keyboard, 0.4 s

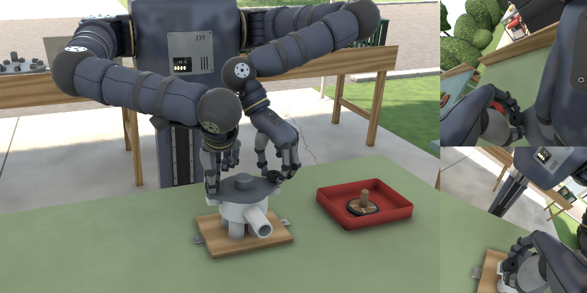R -15 423 735, 0 100 0, 1 0 100, 25, tips 15 27 125, 23 66 125, 6 67 126, -10 40 66, -21 39 60. L 114 423 778, 0 100 0, -80 0 59, 25, tips 15 -26 125, 24 -66 126, 6 -66 126, -10 -40 66, -21 -39 60. Base. Camera 558, 0 42 91, 100 0 0

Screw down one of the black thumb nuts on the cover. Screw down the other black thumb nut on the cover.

R> d1 e16 x18 thumb 2 20 -6 index 0 -6 -3 middle 0 -9 -3 ring 0 0 -3 little 0 0 -3 L> d1 e16 x18 thumb 2 -21 -6 index -2 11 -3 middle 0 5 -3 ring 0 0 -3 little 1 0 -3
